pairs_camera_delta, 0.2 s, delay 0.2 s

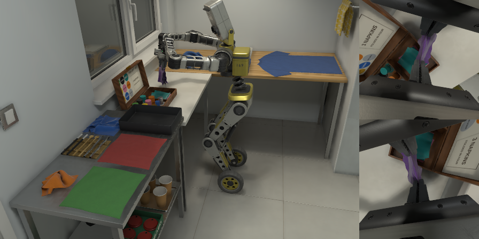R -143 -413 2348, -11 96 26, -95 -2 -32, 3. L -120 -378 2279, -21 81 55, 95 2 32, 3. Base. Camera 959, -5 -88 -48

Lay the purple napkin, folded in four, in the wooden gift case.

R: position x=-20 y=+15 z=-17 rotation rx=+0.2 ry=+6.9 rz=+7.0 grip=+2 | L: position x=-33 y=+16 z=-20 rotation rx=+0.1 ry=+7.0 rz=+7.1 grip=-1 | base forward=+0 left=+0 turn_left=+0.0
